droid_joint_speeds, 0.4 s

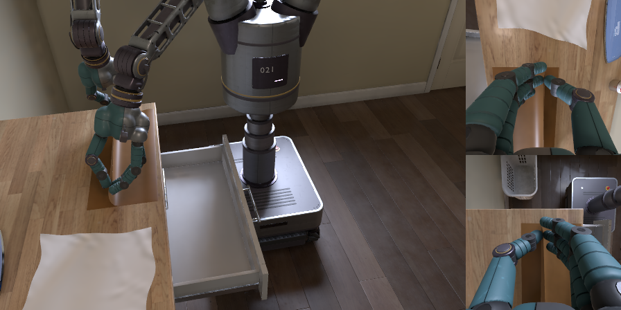R joints 68 28 23 115 -50 56 -98, 259 -622 992, -40 4 -92, 1 100 4, 0, tips 0 -16 233, 37 4 234, 0 11 236, -37 20 234. L joints -58 94 -29 38 22 42 136, 696 -618 987, 29 -32 -90, 0 -94 33, 0, tips 0 16 232, 37 -4 234, 0 -10 236, -37 -35 234. Torso joints 228. Camera 1678 -430 1831, -76 13 -63, 19 98 -2

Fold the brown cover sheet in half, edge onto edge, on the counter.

[0.00, 0.01, 0.00, 0.00, 0.00, 0.00, 0.00, 1.00, 0.000, 0.000, 0.000, 0.000, 0.000, 0.000, 0.000, 0.000, 0.000, 0.000, 0.000, 0.000, 0.00, 0.01, 0.00, -0.02, 0.00, 0.01, 0.01, 1.00, 0.000, 0.000, 0.000, 0.000, 0.000, 0.000, 0.000, 0.000, 0.000, 0.000, 0.000, 0.000, 0.000]
